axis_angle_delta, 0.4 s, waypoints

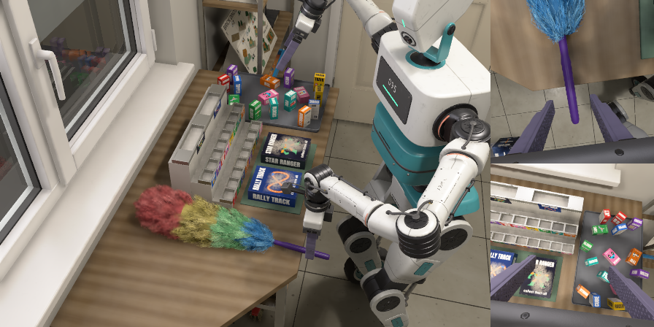R 347 -348 329, 36 -18 -91, -43 -90 1, 128. L 402 188 39, 0 0 -100, -45 -90 0, 64. Base. Camera 784 1121 1255, -15 -72 -67, -98 21 -1

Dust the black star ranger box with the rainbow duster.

right position: 0.0 0.0 0.0
left position: 0.0 0.0 -4.6; rotation: -0.17 -0.93 -0.31 0.4
base: 0.0 0.0 0.0
